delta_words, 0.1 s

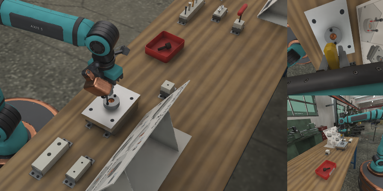R -109 892 852, 1 100 0, 82 -1 -58, 17. Camera 1041, 1 73 68, 100 -2 0

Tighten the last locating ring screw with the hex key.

R right 1 down 2 near 3 cw 35 close 16
